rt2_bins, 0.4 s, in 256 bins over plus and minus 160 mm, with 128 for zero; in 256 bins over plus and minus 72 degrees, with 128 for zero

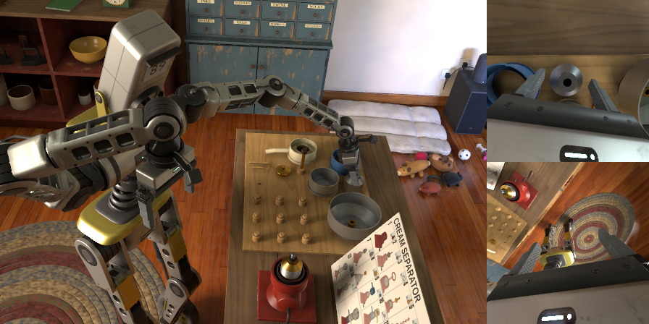R 354 -192 1330, 0 0 -100, 0 -100 0, 110. L 468 650 859, 35 13 -93, 35 -94 0, 84. Base. Camera 840 -676 2036, -41 63 -66, 82 57 4

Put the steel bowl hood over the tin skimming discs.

0 128 128 128 128 128 128 0 128 128 104 128 128 128 61 128 128 128
